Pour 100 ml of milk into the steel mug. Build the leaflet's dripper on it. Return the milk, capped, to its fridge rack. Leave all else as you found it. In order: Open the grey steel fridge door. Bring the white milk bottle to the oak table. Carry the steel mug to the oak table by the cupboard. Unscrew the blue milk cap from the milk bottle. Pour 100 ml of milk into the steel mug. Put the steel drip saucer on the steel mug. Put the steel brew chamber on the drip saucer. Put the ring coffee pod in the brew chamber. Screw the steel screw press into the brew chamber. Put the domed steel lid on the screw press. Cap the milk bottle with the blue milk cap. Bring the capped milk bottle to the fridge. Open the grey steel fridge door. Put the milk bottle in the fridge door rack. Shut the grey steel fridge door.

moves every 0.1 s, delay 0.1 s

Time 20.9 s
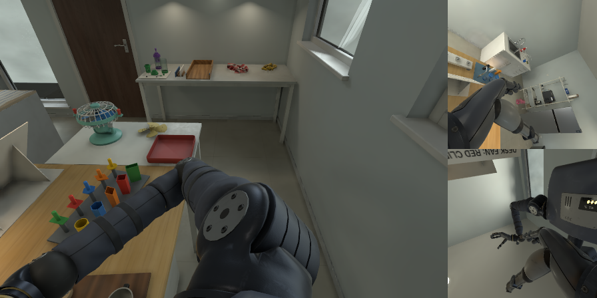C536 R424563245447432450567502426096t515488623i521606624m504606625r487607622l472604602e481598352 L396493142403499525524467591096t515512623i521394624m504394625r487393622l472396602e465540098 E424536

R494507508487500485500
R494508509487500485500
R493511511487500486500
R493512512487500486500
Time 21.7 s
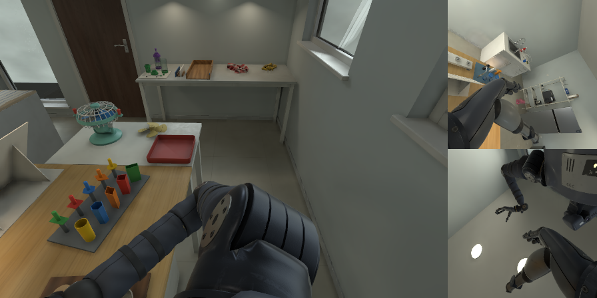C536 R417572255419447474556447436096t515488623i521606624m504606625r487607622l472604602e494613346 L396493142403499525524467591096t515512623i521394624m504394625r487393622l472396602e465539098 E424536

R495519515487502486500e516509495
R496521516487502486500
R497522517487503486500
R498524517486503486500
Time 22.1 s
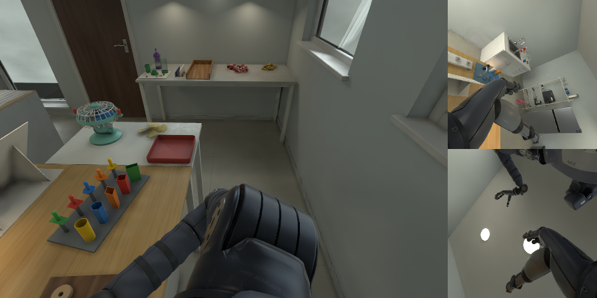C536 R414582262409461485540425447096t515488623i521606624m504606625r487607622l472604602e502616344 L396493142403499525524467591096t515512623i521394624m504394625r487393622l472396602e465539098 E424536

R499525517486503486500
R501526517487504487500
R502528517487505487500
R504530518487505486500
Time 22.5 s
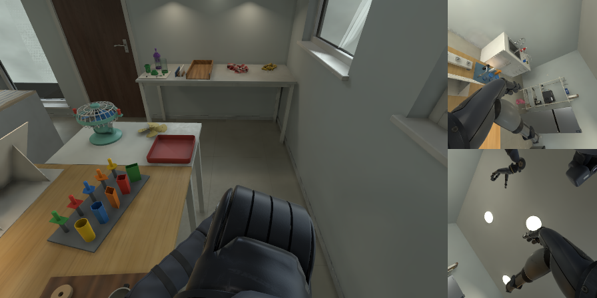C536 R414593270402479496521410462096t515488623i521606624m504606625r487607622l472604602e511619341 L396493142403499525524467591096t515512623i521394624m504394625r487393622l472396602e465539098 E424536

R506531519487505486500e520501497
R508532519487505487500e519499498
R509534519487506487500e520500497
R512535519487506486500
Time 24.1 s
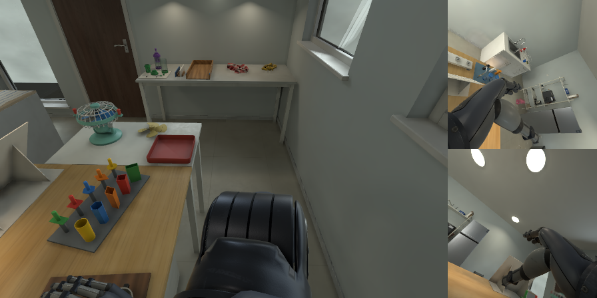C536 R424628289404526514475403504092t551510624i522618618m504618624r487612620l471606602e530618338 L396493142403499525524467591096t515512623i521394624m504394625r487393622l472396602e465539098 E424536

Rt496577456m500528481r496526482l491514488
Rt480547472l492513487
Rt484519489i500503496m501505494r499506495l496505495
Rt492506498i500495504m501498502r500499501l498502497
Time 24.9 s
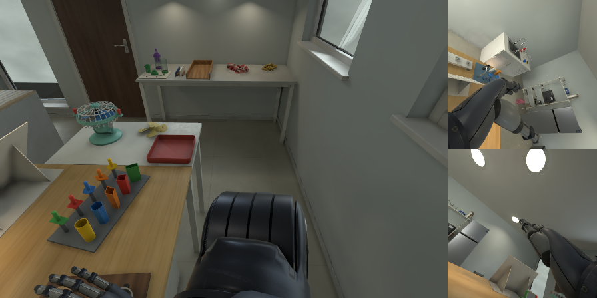C536 R425628289404526514475403504000t561599578i524599614m504616619r485617614l463608597e530618338 L396493142403499525524467591096t515512623i521394624m504394625r487393622l472396602e465539098 E424536

Rt503498501r501474493l504471494
Rm500492497
Rr500497498l501495497
Rt522484498l499494504
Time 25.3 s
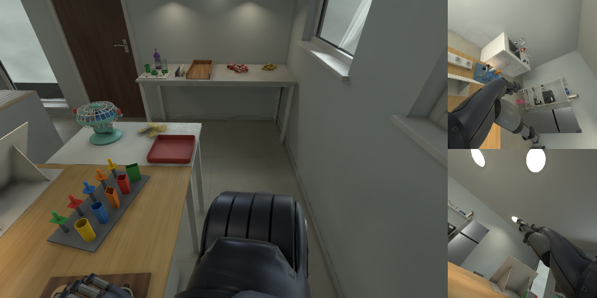C536 R424628289404526514475403504000t565596580i523581605m504585611r486580608l468571593e530618338 L396493142403499525524467591096t515512623i521394624m504394625r487393622l472396602e465539098 E424536

Rt531481488l501494503
Rt533477484l503494503
Rt529471482l503496503
Rt523467484
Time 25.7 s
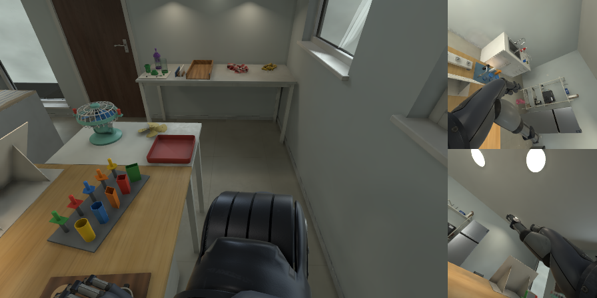C536 R425628289404526514475403504000t598575567i523581605m504584611r487579606l470564596e530618338 L396493142403499525524467591096t515512623i521394624m504394625r487393622l472396602e465539098 E424536

Rt518466484l500500503
Rt512465483l500502503
Rt507464482l500503503
Rt502463482l500504503
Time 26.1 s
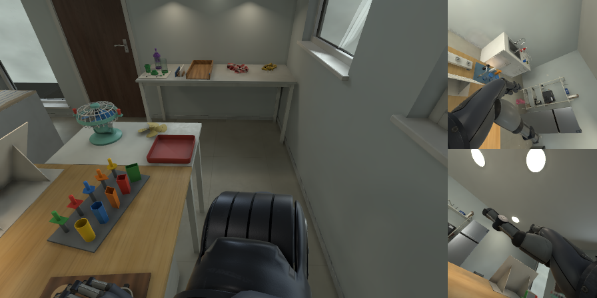C536 R425628289404526514475403504036t621532547i523581605m504584611r487579606l471564601e530618338 L396493142403499525524467591096t515512623i521394624m504394625r487393622l472396602e465539098 E424536

Rl500504503
Rl500504502
Rl500505502
Rt500499499l500505502
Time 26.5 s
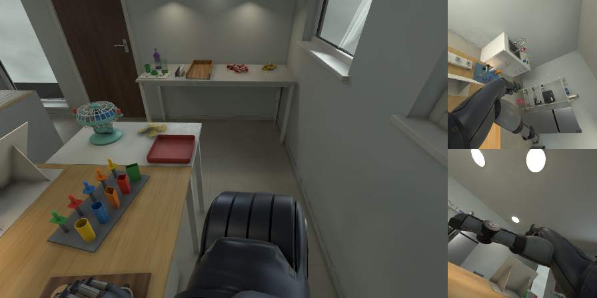C536 R425628289404526514475403504067t622501532i523581605m504584611r487579606l471570604e530618338 L396493142403499525524467591096t515512623i521394624m504394625r487393622l472396602e465539098 E424536

Rl499504502
Rl499504502e509503492
Rl499505501e519507482
Rl500505501e524508476
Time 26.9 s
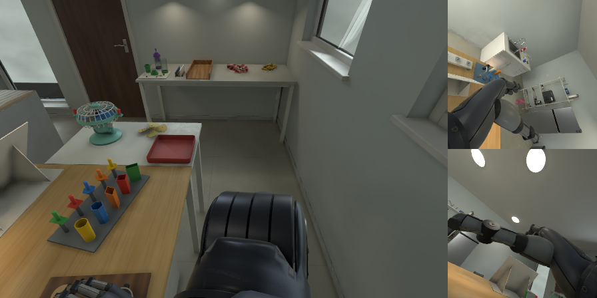C536 R424628289404526514475403504066t622501532i523581605m504584611r487579606l470576607e534620334 L396493142403499525524467591096t515512623i521394624m504394625r487393622l472396602e465539098 E424536

Rl500505501e524508474
Rl500505501e523508472
Rl499505500e521508470
Rl499506500e517506474
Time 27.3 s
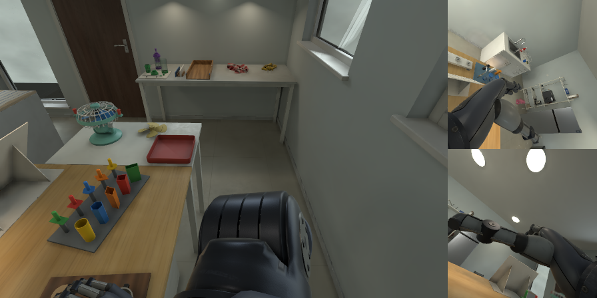C536 R424628289404526514475403504066t622502532i523581605m504584611r487579606l470583608e543623323 L396493141403499525524467591096t515512623i521394624m504394625r487393622l472396602e465539098 E424536

Rl499506500
Rl499505499
Rl499506499
Rl499506498
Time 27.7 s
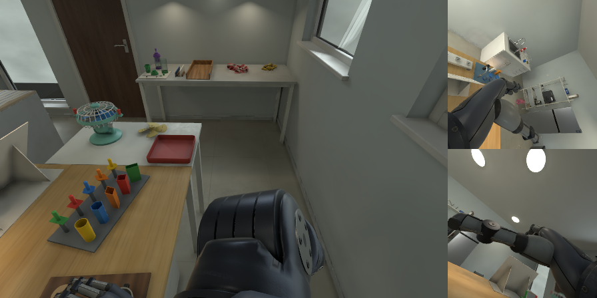C536 R425628289404526514475403504066t622502532i523581605m504584611r487579606l469590608e546624320 L396493142403499525524467591096t515512623i521394624m504394625r487393622l472396602e465539098 E424536

Rl500506498
Rl499505497 B500500499
Rl499506497 B500500495
B500500488
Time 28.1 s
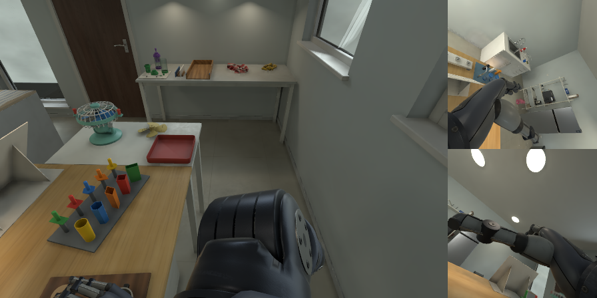C536 R424628289404526514475403504066t622502532i523581605m504584611r487579606l468597606e546624319 L396493142403499525524467591096t515512623i521394624m504394625r487393622l472396602e464539098 E424536

B500500481
B500500475
R500500501 B500500469
B500500463
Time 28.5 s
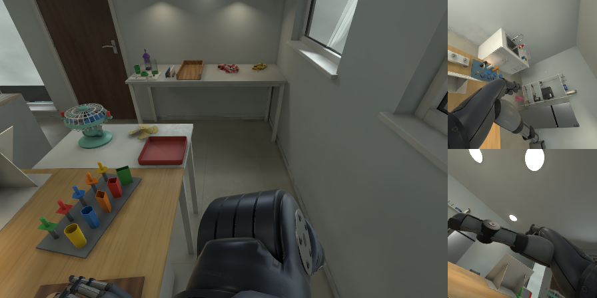C536 R425628289404526514475403504066t622502532i523581605m504584611r487579606l468597606e547624319 L396493142403499525524467591096t515512623i521394624m504394625r487393622l472396602e463539099 E424536

B500500457
L499500501 B500500452
R501500501 B500500447
B500500442
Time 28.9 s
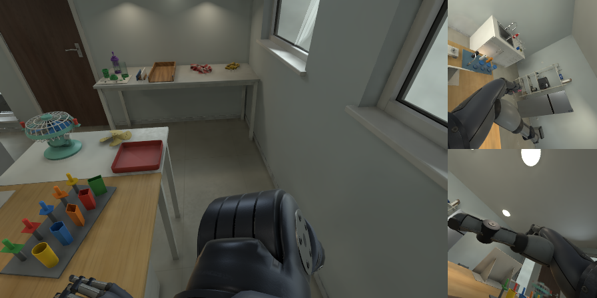C536 R425628289404526514475403504066t622502532i523581605m504584611r487579606l468598606e548624319 L396493142403499525524467591096t515512623i521394624m504394625r487393622l472396602e462539099 E424536

B500500438
B500500434
B500500429
B500500425
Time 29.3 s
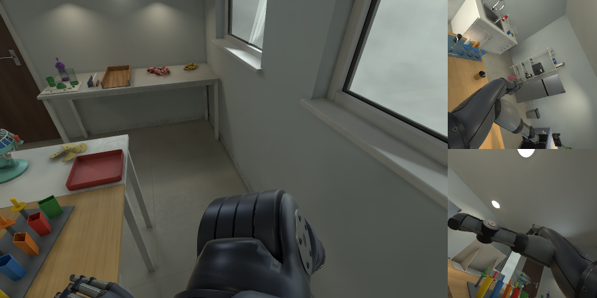C536 R425628290404526514475403504066t622502532i523581605m504584611r487579606l468598606e548624319 L396493142403499525524467591096t515512623i521394624m504394625r487393622l472396602e461539100 E424536

L500499501 B500500423
B500500421
L500500501 B500500418
B500500416
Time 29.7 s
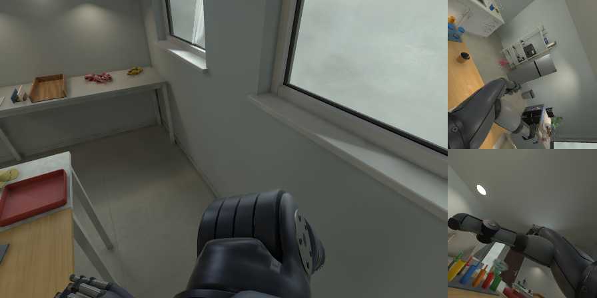C536 R425628289404526514475403504066t622502532i523581605m504584611r487579606l468598605e549624319 L396493142403499525524467591096t515512623i521394624m504394625r487393622l472396602e461539100 E424536

B500500414
B500500413
B500500413
B500500414
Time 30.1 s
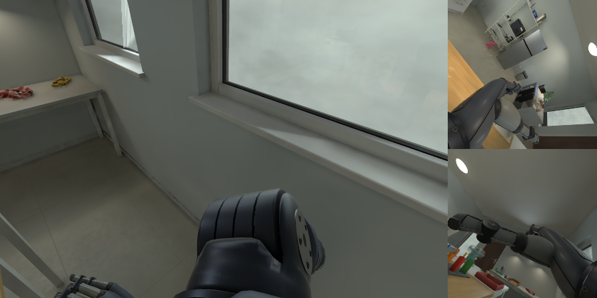C536 R425628289404526514475403504066t622502532i523581605m504584611r487579606l468598605e546624320 L396493142403499525524467591096t515512623i521394624m504394625r487393622l472396602e465539098 E424536

B500500414
B500500414
B500500416
B500500418
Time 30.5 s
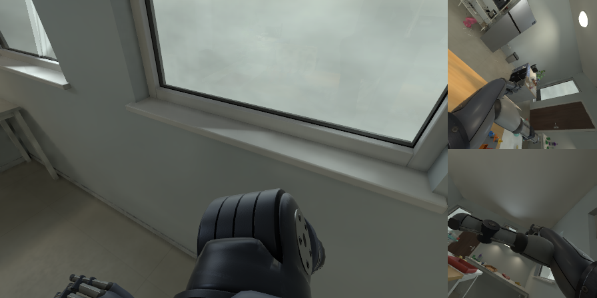C536 R425628289404526514475403504066t622502532i523581605m504584611r487579606l468599605e546624320 L396493142403499525524467591096t515512623i521394624m504394625r487393622l472396602e465539098 E424536

B500500421
B500500423
B500500427
B500500430
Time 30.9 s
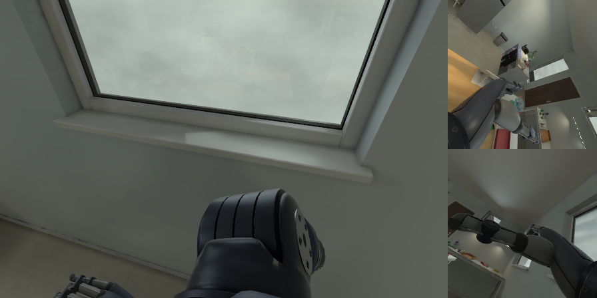C536 R425628289404526514475403504066t622502532i523581605m504584611r487579606l468599605e548624319 L396493142403499525524467591096t515512623i521394624m504394625r487393622l472396602e461539100 E424536

B500500434
B500500439
B500500444
L501500499 B500500449
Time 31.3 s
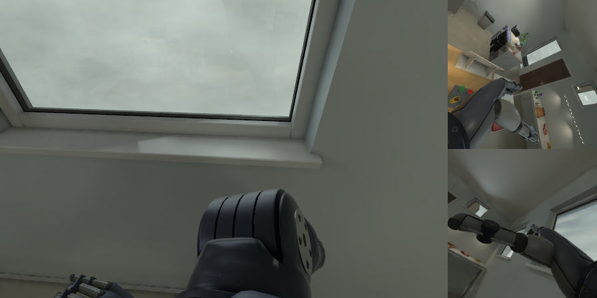C536 R425628289404526514475403504066t622502532i523581605m504584611r487579606l468599605e548624319 L396493142403499525524467591096t515512623i521394624m504394625r487393622l472396602e462539099 E424536

B500500454
B500500459
B500500465
B500500471
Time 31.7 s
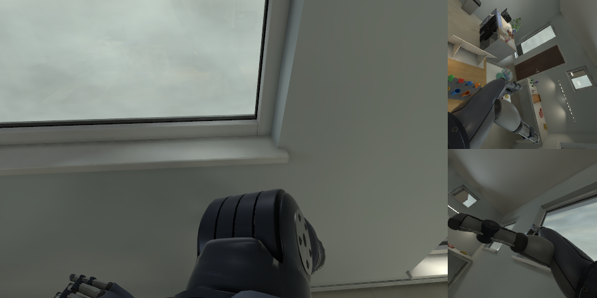C536 R425628289404526514475403504066t622502532i523581605m504584611r487579606l468599605e547624319 L396493142403499525524467591096t515512623i521394624m504394625r487393622l472396602e463539099 E424536

B500500477
R499500499 L501500499 B500500483
B500500490
L501499499
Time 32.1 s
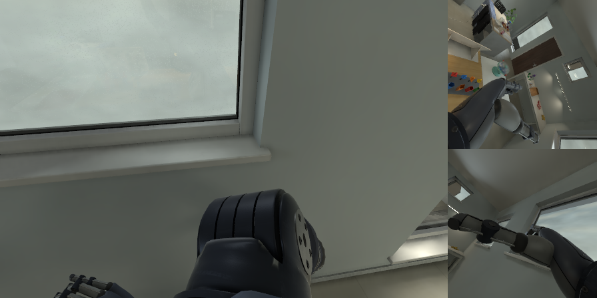C536 R425628289404526514475403504066t622502532i523581605m504584611r487579606l468599605e546624319 L396493141403499525524467591096t515512623i521394624m504394625r487393622l472396602e464539098 E424536

B505500500
B514500503
B525500505
B534500506
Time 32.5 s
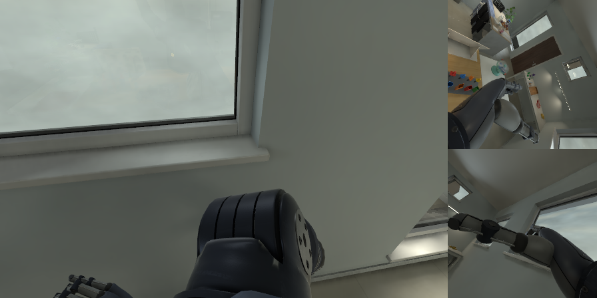C536 R424628289404525514475403504066t622502532i523581605m504584611r487579606l468599605e542624320 L396492141403498525524467591096t515512623i521394624m504394625r487393622l472396602e462539099 E424536

B543500507
L495502501 B551500509
R499500500 B558501511
B563501512
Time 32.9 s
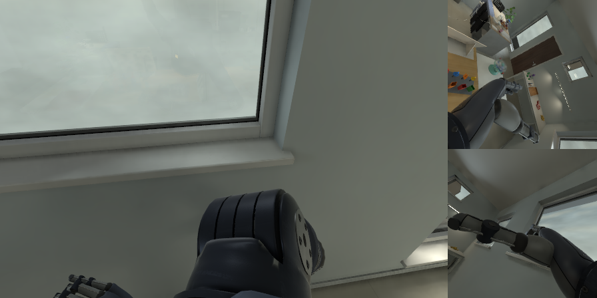C536 R424628289404526514475403504066t622502532i523581605m504584611r487579606l468599605e541624321 L396493141403499525524467591096t515512623i521394624m504394625r487393622l472396602e462539099 E424536

B567501511
B569501510
B569501511
B568501511
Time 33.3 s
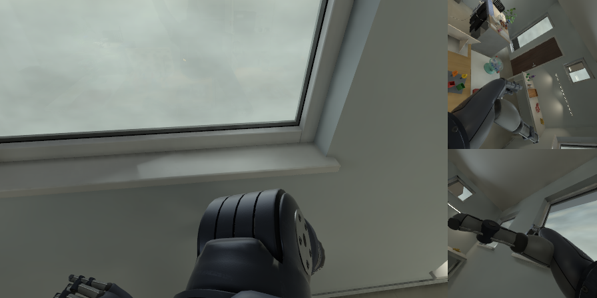C536 R425628289404526514475403504066t622502532i523581605m504584611r487579606l468599605e542624320 L396493141403499525524467591096t515512623i521394624m504394625r487393622l472396602e462540099 E424536

B565501510
B561501510
B555500508
B548500507
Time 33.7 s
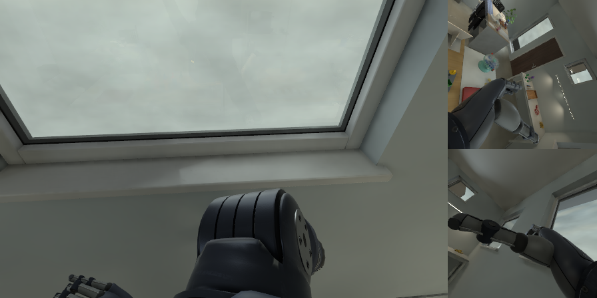C536 R425628289404526514475403504066t622502532i523581605m504584611r487579606l468599605e543624320 L396493141403499525524467591096t515512623i521394624m504394625r487393622l472396602e463539099 E424536

B540500507
B531500507
B521500504
B511500502
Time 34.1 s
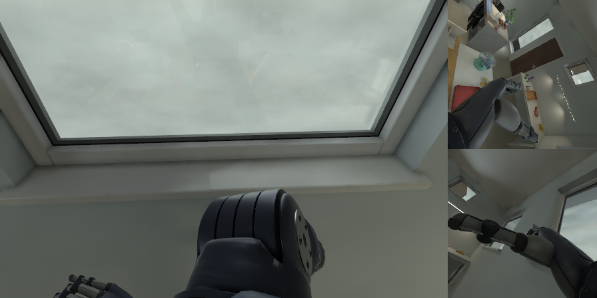C536 R425628289404526514474403504066t622502532i523581605m504584611r487579606l468599605e546624319 L396493141403499525524467591096t515512623i521394624m504394625r487393622l472396602e465539098 E424536

hold
hold
hold
hold
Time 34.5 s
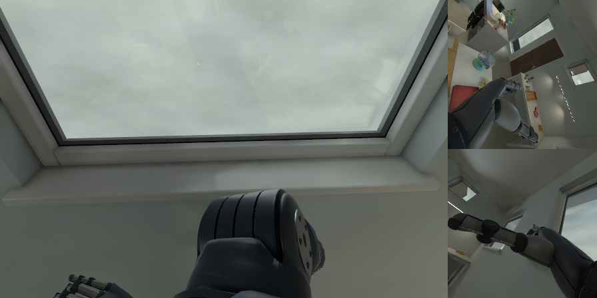C536 R424628289404526514475403504066t622502532i523581605m504584611r487579606l468599605e545624320 L396493141403499525524467591096t515512623i521394624m504394625r487393622l472396602e464540098 E424536

hold
hold
hold
hold
